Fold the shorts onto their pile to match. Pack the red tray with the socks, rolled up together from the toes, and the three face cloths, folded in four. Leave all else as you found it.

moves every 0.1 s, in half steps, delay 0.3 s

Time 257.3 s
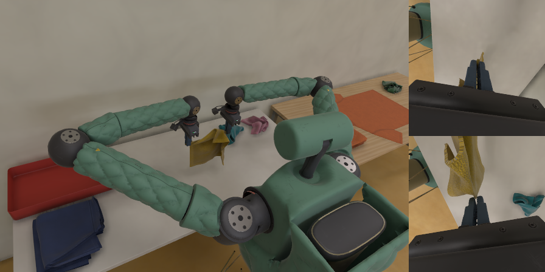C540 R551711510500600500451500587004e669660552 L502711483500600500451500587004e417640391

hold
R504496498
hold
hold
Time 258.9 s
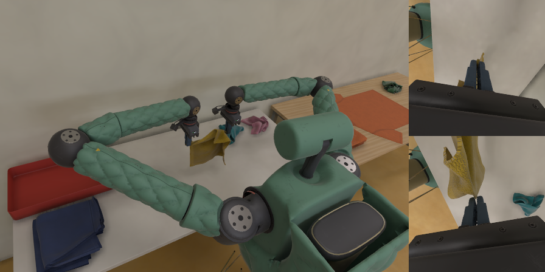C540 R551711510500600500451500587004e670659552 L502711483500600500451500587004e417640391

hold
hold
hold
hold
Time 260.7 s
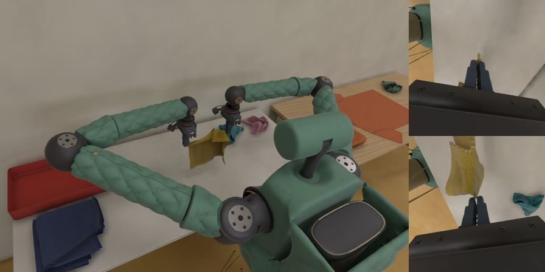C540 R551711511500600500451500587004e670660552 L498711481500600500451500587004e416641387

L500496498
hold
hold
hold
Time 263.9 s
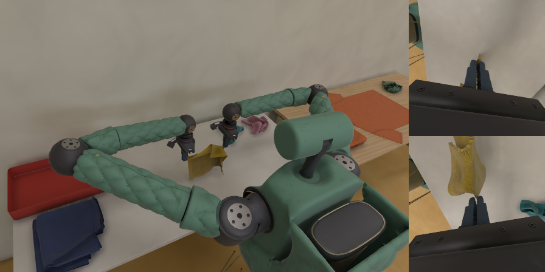C540 R551736511500600500451500587004e669673553 L498736481500600500451500587004e414651392

R479552541e480524503 L477552539
R477552547 L475550545
R475552549 L471552549
R475546551 L471546551e511526546
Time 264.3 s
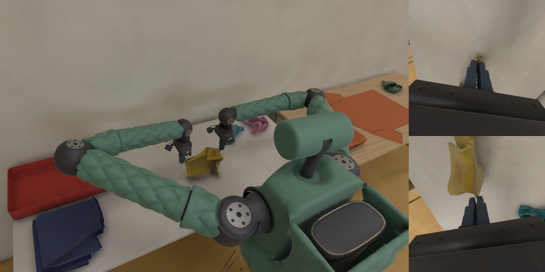C540 R547747517500600500451500587004e667679554 L494747488500600500451500587004e414656397

R475548553 L473548551e511526546
R475546553 L473546549e513526546
R475546551 L473546547
R475542549 L471542547
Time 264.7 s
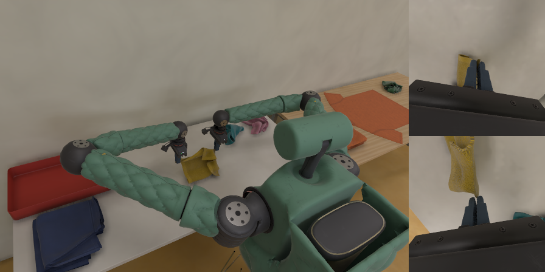C540 R541758527500600500451500587004e663683554 L489758498500600500451500587004e415662403

R477542547 L473540545
R479540545 L475540543
R477540547 L475540543e517526544
R477538547e462522499 L475538545
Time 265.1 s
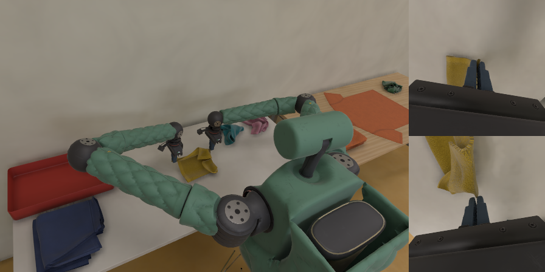C540 R535767538500600500451500587004e659688554 L483767508500600500451500587004e417667410

R479538545e462518499 L475534545
R479534545 L473534543
R477534545 L475534543
R477530547 L475532545
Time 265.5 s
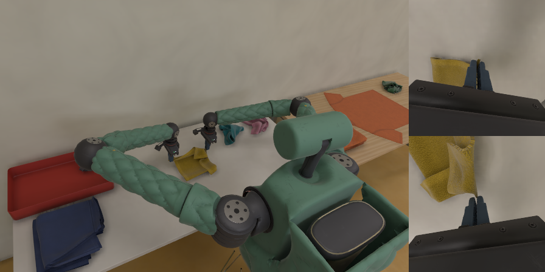C540 R530776547500600500451500587004e654693554 L478776518500600500451500587004e420671417

R479528545 L475528543
R487518528 L485518526
hold
L500496498
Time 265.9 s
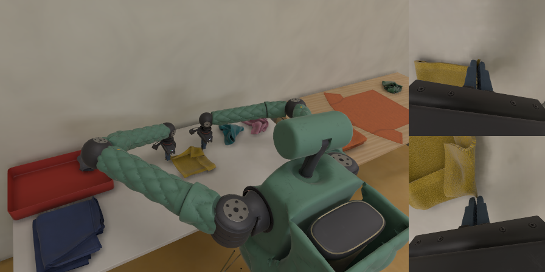C540 R525784557500600500451500587004e648696554 L472784528501600500451500587004e422676423

hold
R504496502
R502498504500500500512 L498498500500500500512
R502498506 L498498502
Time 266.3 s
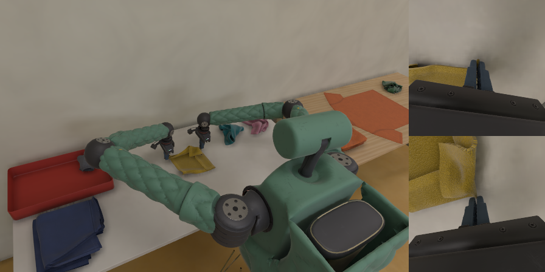C540 R523786560500600500451500587004e646698554 L470786531500600500451500587004e423678425

R500496506500500500517 L498496502500500500524
R500494504 L498496502
R500494502502500500506 L498494500500500502506
R502494502 L498494500
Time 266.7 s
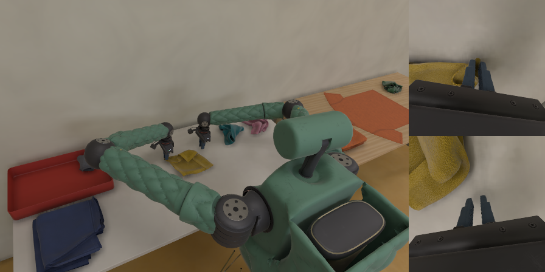C540 R523786561500600500451500587016e646698554 L470786531501600500451500587016e423678425

R504490502500500500500 L498488498500502500500
R506480502 L496480498500506500500e506496510
R506464502 L494464496500510500500
R510450502e498480502 L494448494500516500500
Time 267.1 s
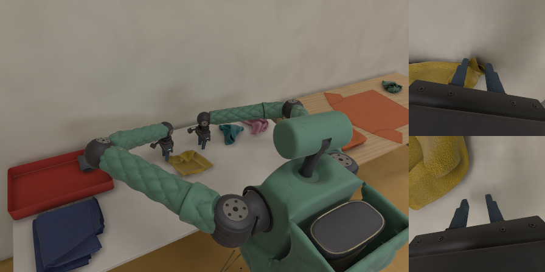C540 R523786562500600500451500587035e645698554 L469786532500600500451500587034e423678425

R512440504 L492440492500524500500
R512438504 L492438492500528500500
R512444502 L490444490500530500500
R512452500 L490450492500530500500
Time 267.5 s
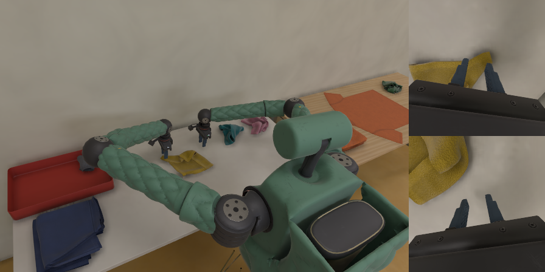C540 R523781563500600500451500587035e647694554 L468781531500600500456500590034e422674423

R512458500 L492458490500530500500
R516462498 L496464486500532500500e500490498
R518468492e506490500 L499468480500534500500
R520470489e506490500 L501468478500534502500
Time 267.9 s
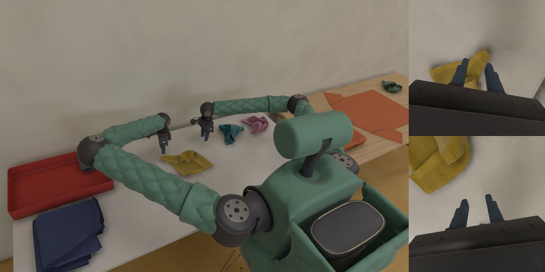C540 R526769563500600500451500587035e651689554 L465768530500600501478500597034e420670418

R520472487e508492500 L503470474500536502500
R522474485e508496500 L505474472498538500500
R522474483e506494500 L505474472498538500500
R523476481 L505476472500536500500
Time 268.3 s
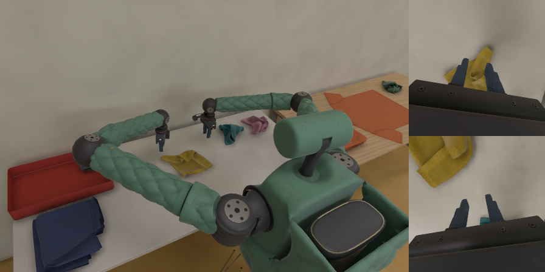C540 R529762562500600500451500587035e654685555 L464762526500600501502499600034e419665414

R523478481 L505478470500536500500
R523478479 L507480468500538500500
R523480479 L507480470500536500500
R523482479 L509482470500536500500e496498490
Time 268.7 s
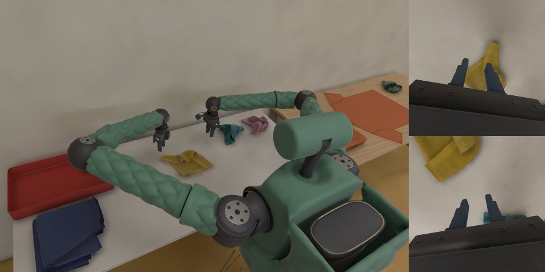C540 R533757559500600500451500587035e659683554 L465757521500600500529500596034e417664409

R523484479 L509482470500536500500e498498494
R523486477 L509484470500538500500e498500494
R523488477 L507486470500538500500e498500492
R521486477 L509486472500538500500e498502494
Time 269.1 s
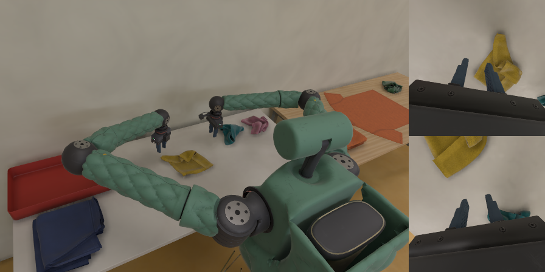C540 R538753555500600500451500587035e663681554 L466754515500600500553500585034e415663403

R521486477 L509486472500536500500
R519488476 L509488470498536500500
R521490475 L509490470498536500500
R521488475 L511490470500536500500
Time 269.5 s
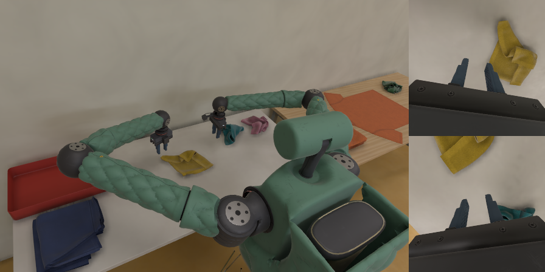C540 R542751550500600500451500587035e668680553 L467751509500600501574499567034e414662398

R521488475 L511488470500538500500
R521488473 L511488468500538500500e498496490
R523490471 L511490468500536500500
R523490471 L511490468500536500500
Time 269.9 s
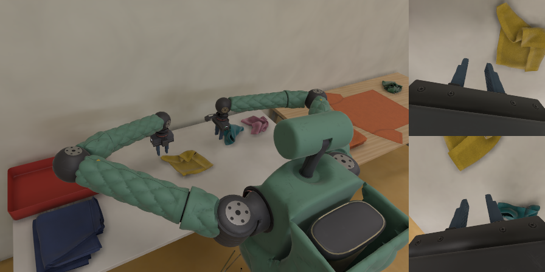C540 R546749545500600500451500587035e671679553 L469749503500600500589500546034e412662393

R521492471 L513490470500536500500
R521492471e506496498 L513492470500538500500e502506502
R523494469 L513494468500536500500e498502492
R523492469 L513492466500536500500
